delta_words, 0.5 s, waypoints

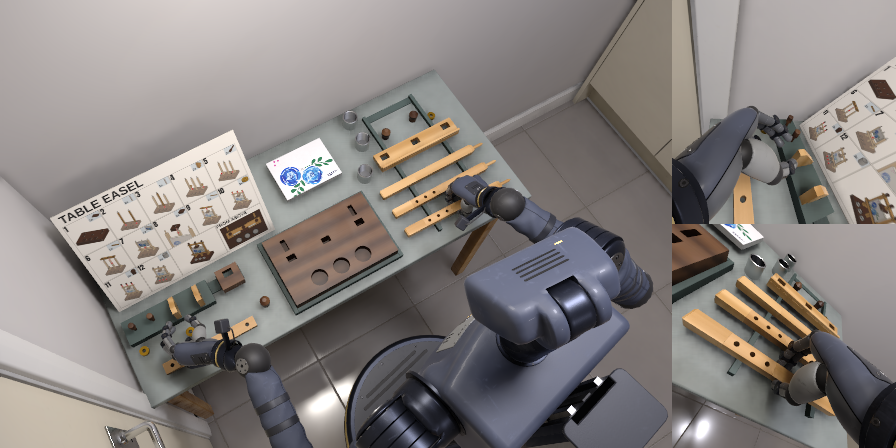R 323 1377 629, 0 100 1, -50 0 87, 17, tips 15 31 125, 23 63 125, 7 62 126, -10 40 61, -21 39 56. L -331 1320 311, -43 53 73, 86 0 50, 26, tips 15 -27 124, 24 -67 125, 6 -67 125, -10 -40 66, -21 -39 60. Base. Camera 1405, 1 92 39, 100 -1 0

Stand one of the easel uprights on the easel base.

R left 5 up 21 away 2 tipaway 0 close 15t502523492i499491497m499488495r500501496l500501497 L right 0 cw 1 close 1t500500500i500500500m500499500r499500500l501500500 B500500500
